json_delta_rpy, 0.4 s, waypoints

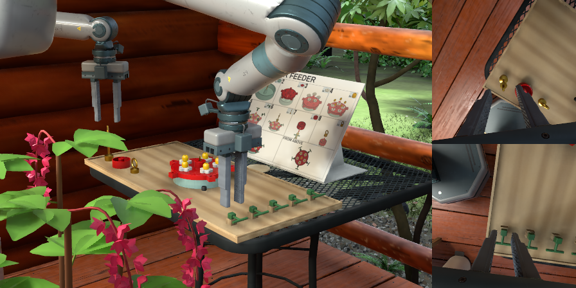R 327 -423 802, 0 1 -100, 93 -37 0, 29. L 571 131 876, 0 0 -100, 31 -95 0, 49. Camera -816 -1031 1292, 84 48 -27, 50 -87 0

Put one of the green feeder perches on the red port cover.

{"right": {"position": {"x": -0.6, "y": 0.5, "z": -31.7}, "rotation": {"roll": -0.8, "pitch": 0.3, "yaw": 0.0}}, "left": {"position": {"x": -0.3, "y": -0.1, "z": 0.2}, "rotation": {"roll": -0.1, "pitch": 0.0, "yaw": 0.0}}}
